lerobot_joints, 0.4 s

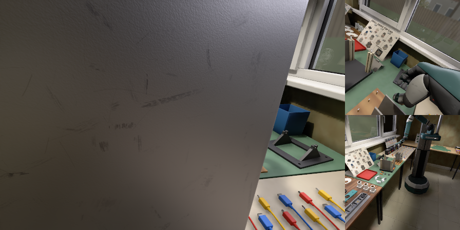R joints 77 57 116 -35 24, 209 -509 932, 27 -8 -96, -10 -99 5, 22, tips 15 28 124, 24 65 126, 6 65 125. Torso joints 829. Base. Camera -206 -2 1095, 82 -45 -36, -47 -88 5
{"j1.pos": 76.7, "j2.pos": 56.6, "j3.pos": 115.7, "j4.pos": -35.1, "j5.pos": 24.3, "grip.pos": 23, "thumb_x.pos": 15.1, "thumb_y.pos": 28.0, "thumb_z.pos": 124.3, "index_x.pos": 23.9, "index_y.pos": 65.4, "index_z.pos": 125.8, "middle_x.pos": 6.4, "middle_y.pos": 65.0, "middle_z.pos": 125.3, "t1.pos": 829.1, "forward.pos": 0.0, "left.pos": 0.0, "turn_left.pos": 0.0}

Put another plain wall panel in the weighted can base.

{"j1.pos": 80.7, "j2.pos": 60.8, "j3.pos": 116.3, "j4.pos": -39.0, "j5.pos": 31.8, "grip.pos": 24, "thumb_x.pos": 15.4, "thumb_y.pos": 27.7, "thumb_z.pos": 124.2, "index_x.pos": 23.9, "index_y.pos": 66.1, "index_z.pos": 125.0, "middle_x.pos": 6.4, "middle_y.pos": 65.5, "middle_z.pos": 125.0, "t1.pos": 829.1, "forward.pos": 0.0, "left.pos": 0.0, "turn_left.pos": 0.0}
